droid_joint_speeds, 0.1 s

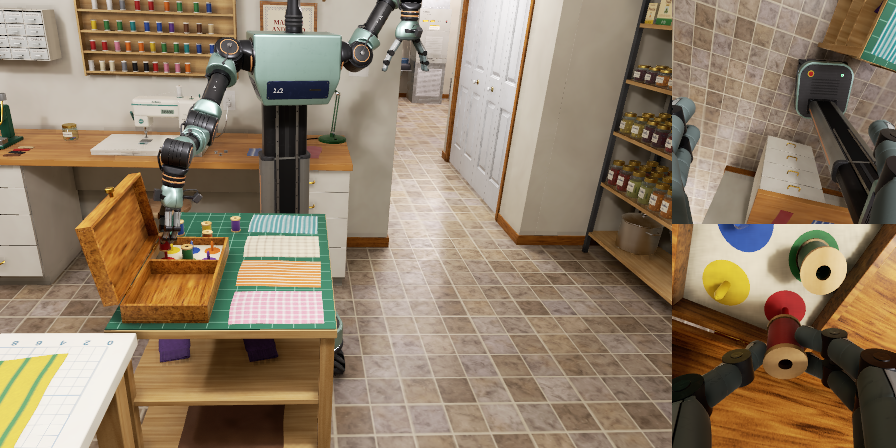R joints 43 22 51 5 -90 -30, 616 -495 961, 6 -22 -97, 97 26 0, 21, tips 0 -20 145, 12 16 146, -12 18 146. L joints 19 147 126 -32 79 -71, 314 326 1371, 0 0 -100, 0 -100 0, 126, tips 0 75 145, 12 -74 147, -12 -74 147. Torso joints 829. Base. Camera 2010 -467 1582, -87 29 -40, 30 95 3

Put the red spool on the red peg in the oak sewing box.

[-0.01, -0.02, -0.04, -0.01, 0.05, 0.01, 0.95, 0.000, 0.000, 0.000, 0.000, 0.000, 0.000, 0.000, 0.000, 0.000, 0.00, -0.01, 0.00, 0.00, 0.00, 0.00, 0.00, 0.000, 0.000, 0.000, 0.000, 0.000, 0.000, 0.000, 0.000, 0.000, 0.000, 0.000, 0.000, 0.00]
